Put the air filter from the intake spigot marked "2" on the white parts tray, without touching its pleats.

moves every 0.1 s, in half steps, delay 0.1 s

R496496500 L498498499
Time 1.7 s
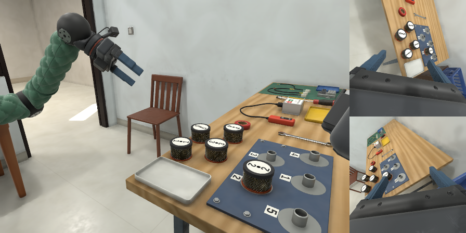C520 R550526282565549558557519420110e467507132 L473530416576565501536459416110e345564473

L506500492502502501500
R498496499 L521506476505504504500
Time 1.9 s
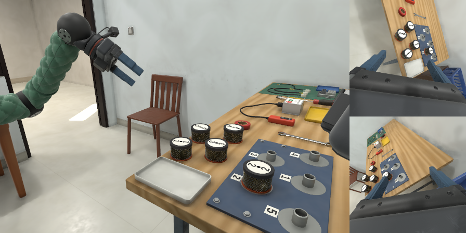C520 R549526282565549558557519420110e467507132 L474530416576565501536459416110e345564473

L542512459509508510500
L562516442512512514500
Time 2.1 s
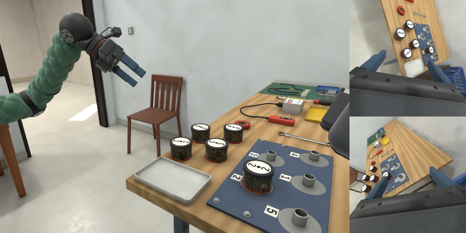C520 R549526282565549558557519420110e467507132 L477531413574567500535461415110e348563472

L572518433513514514500
L574522429513516514497
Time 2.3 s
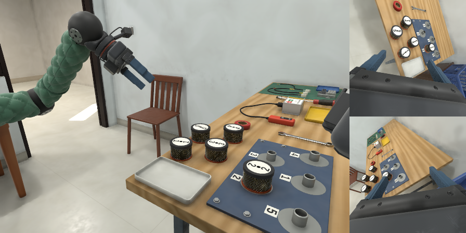C520 R550526282565549558557519420110e467507132 L484533406571571500533467411110e358561471

L574522429513516514500
L575522428515516515497
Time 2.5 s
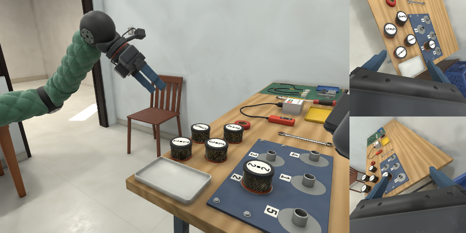C520 R550527282565549558557519420110e468507133 L492536399567575500529473408107e369558469

R496496500 L577520427514516517500
L577520428514514517496
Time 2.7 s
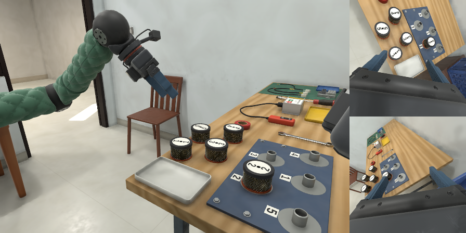C520 R550526282565549558557519420110e467507132 L501539392562578500525480405104e380555466

L576522430513514514500
L573522431513516514497
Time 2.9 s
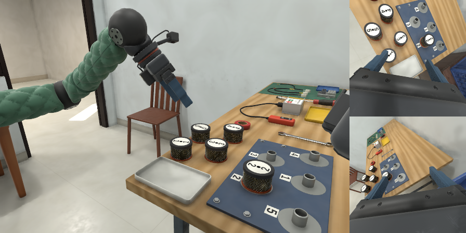C520 R550527282565549558557519420110e468507133 L509541384557582501522486403100e392552461

L576524430515516515500
L575526432515516515496
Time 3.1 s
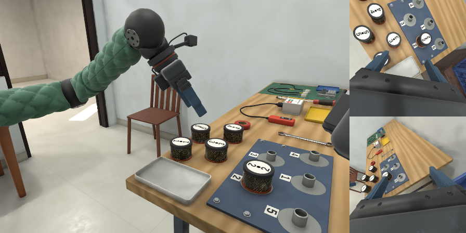C520 R550526282565549558557519420110e468507133 L517544377552585502516492402097e402549456

L576532435510512511500
R496496500 L579536438507506505500
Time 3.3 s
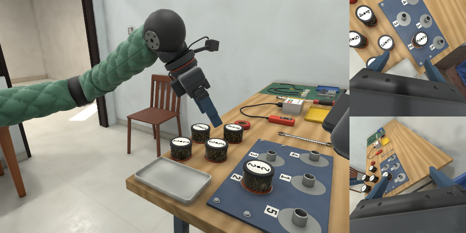C520 R550527282565549558557519420110e468507133 L526547370547588504511498401093e412546450

L574544449
L568552459
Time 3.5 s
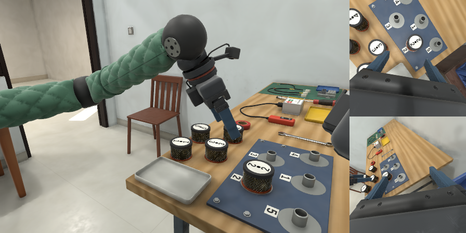C520 R550527282565549558557519420110e468507133 L534552364546589505510500400093e420545443

L552552476
L534544491
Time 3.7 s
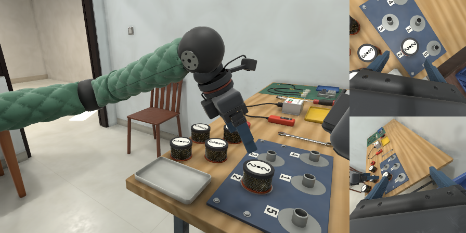C520 R550526282565549558557519420110e468507133 L541558360546589505510501400093e426547439

L515526500
L504510502
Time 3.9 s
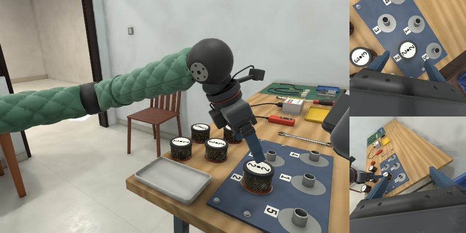C520 R550527282565549558557519420110e468507133 L544562360546589505510501400093e428549436

hold
hold
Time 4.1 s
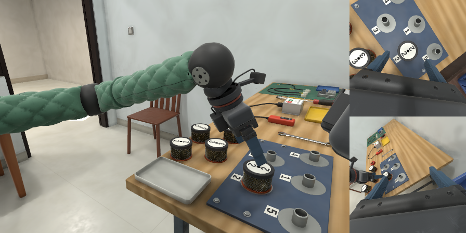C520 R549526282565549558557519420110e468507133 L545563360546589505510500400093e428550436

hold
hold
hold
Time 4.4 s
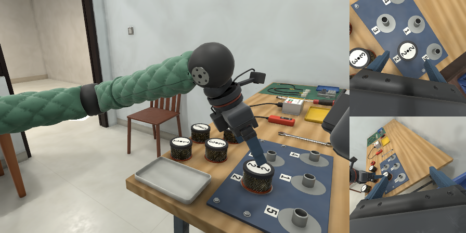C520 R550526281565549558557519420110e467507132 L545563360546588505510500400093e428550436

L495494502
hold
hold
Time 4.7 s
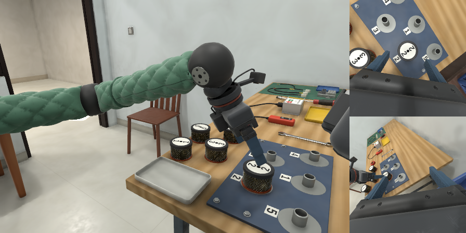C520 R550526282565549558557519420110e468507133 L545563360546588505510500400093e428550436

hold
L504512500
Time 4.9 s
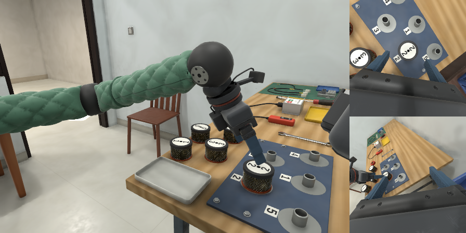C520 R550526282565549558557519420110e468507133 L544562360546588505510500401093e428550436

L513526501
L519538502
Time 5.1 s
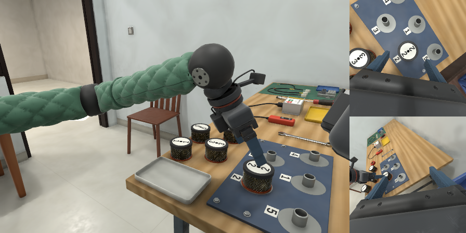C520 R549526282565549558557519420110e468507133 L545564360546589505510500400093e428551436

L521538502
L517532501
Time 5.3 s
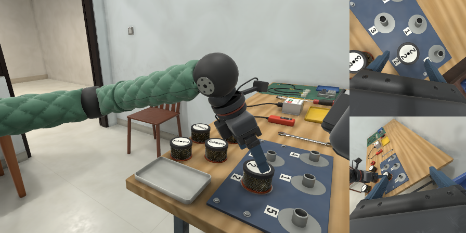C520 R550526282565549558557519420110e468507133 L548569360546589505510500401093e429553435

L511524500500502500500
L506514501
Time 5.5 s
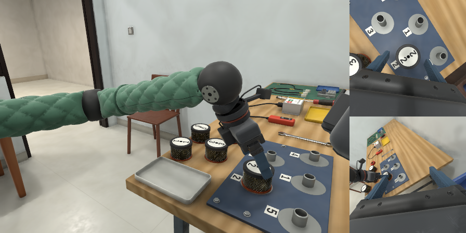C520 R550527282565549558557519420110e468507133 L550572360546589505510500400093e429555435

L503508499
L500502500498500499500
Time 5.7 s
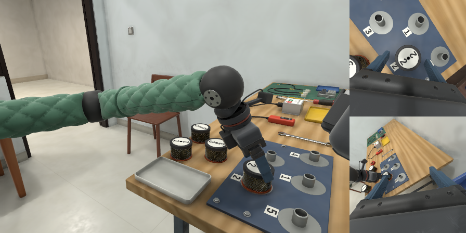C520 R550526282565549558557519420110e468507133 L550574360546589504509500400093e429556434

hold
hold
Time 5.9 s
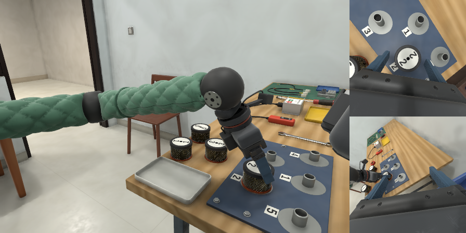C520 R550526282565549558557519420110e468507133 L551575360546589504509500400093e429557434

L498496499500500500460
L498496499500500500460
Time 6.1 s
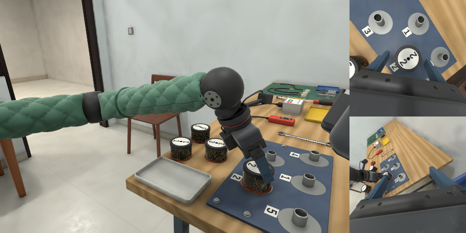C520 R550526282565549558557519420110e468507133 L551575360546589504509499400093e429557434

L498496499500500500460
L497496501500500500460
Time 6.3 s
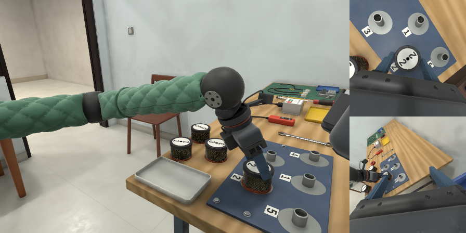C520 R550526282565549558557519420110e468507133 L551574360546589504509499400069e430557434

L497498501500500500490
L497496501500500500490
L497496501500498500490
hold
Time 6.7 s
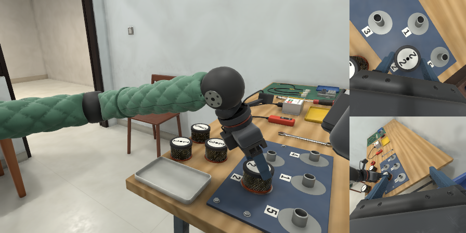C520 R550526282565549558557519420110e468507133 L551574360546589504509499400069e430557434

hold
hold
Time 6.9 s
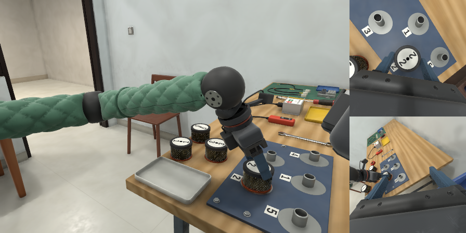C520 R550526282565549558557519420110e468507133 L551574360546589504510499400069e430557434

hold
L496482500
L497466501
L497454501
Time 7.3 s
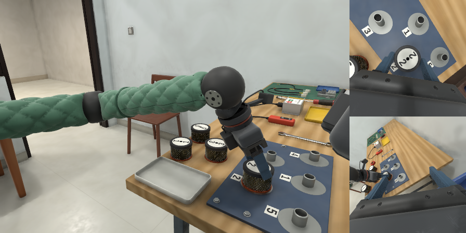C520 R550526282565549558557519420110e468507133 L551574360546589504510499400069e430556434

L490452502
L462456508
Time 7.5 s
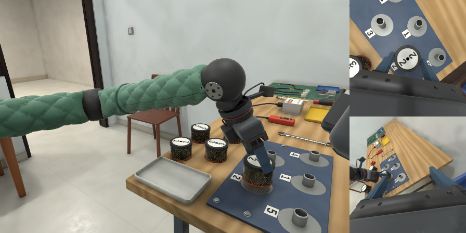C520 R550526282565549558557519420110e468507133 L551569360546589504510499400069e430554434

L429464513
L403478517
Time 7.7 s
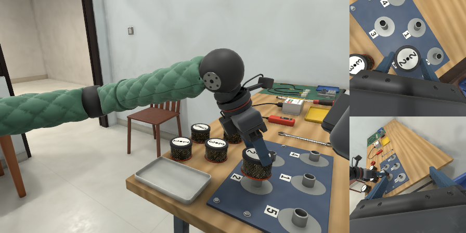C520 R550527282565549558557519420110e468507133 L548565361546589504510500401069e429551435

L391490521
L389496520
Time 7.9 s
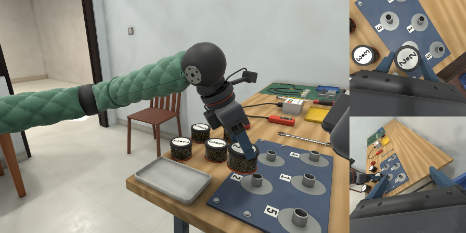C520 R550526282565549558557519420110e468507133 L539562363546589504510500401069e423551440

L389498520
L387500519e435522546
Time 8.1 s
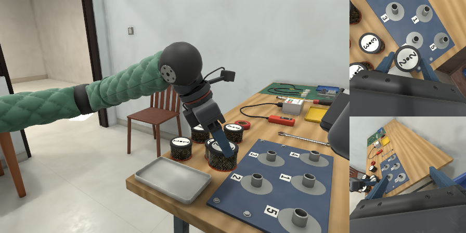C520 R549526282565549558557519420110e467507132 L527562365546588504510499400069e416553446

L387506519e434524541
L401518516
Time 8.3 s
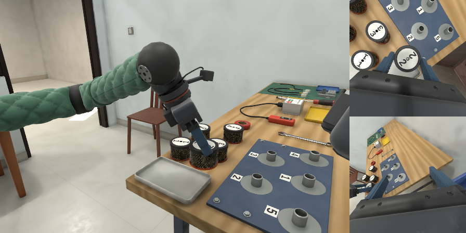C520 R550526282565549558557519420110e467507133 L516562367547588504510499400069e409554451

L420528514
R498498499 L449538508
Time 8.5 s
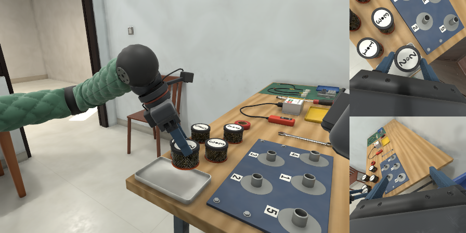C520 R549526282565549558557519420110e468506132 L506564369546589504510500401069e402556456

L477534503
L492522499
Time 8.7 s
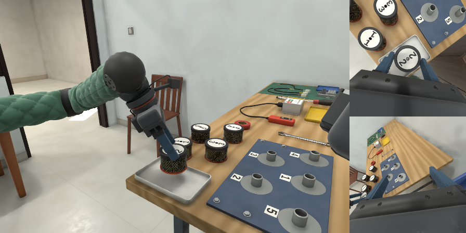C520 R549526282565549558557519420110e468506132 L500568370546589504510499400069e397559458

hold
hold
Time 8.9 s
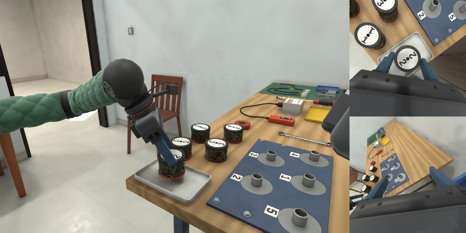C520 R550527282565549558557519420110e468506132 L499571370546589504510499400069e396561458

hold
hold
hold
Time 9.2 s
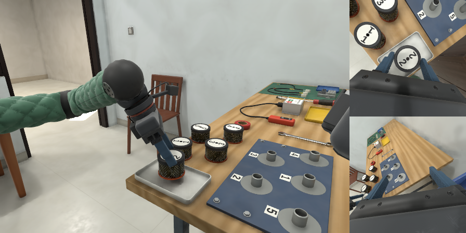C520 R550526282565549558557519420110e468506133 L499571370546589504510499400069e396561458

L498498499
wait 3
L498500499
L498504499
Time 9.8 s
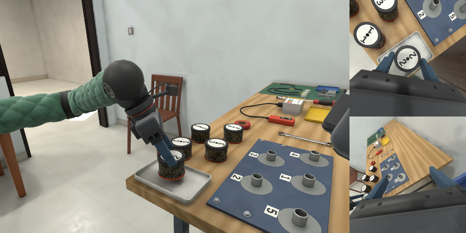C520 R550526282565549558557519420110e467506132 L499571370546589504510499400069e396561458

L498508499
L496508500
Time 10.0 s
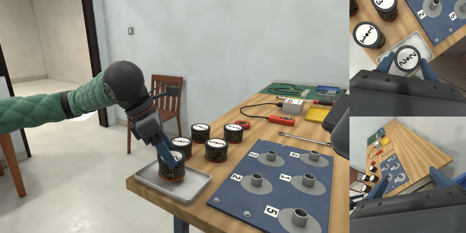C520 R550526282565549558557519420110e467506133 L499572370546589504510499400069e396561458

L496508500
L497508501
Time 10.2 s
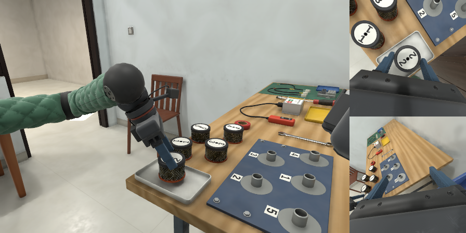C520 R550526282565549558557519420110e467506133 L499573369546589504510499400069e396562458

L498508499
L498508499
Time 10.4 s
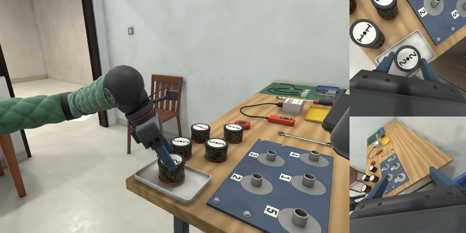C520 R550526282565549558557519420110e467506133 L499574370546589504510499400069e396563458

L498508499
L497510501
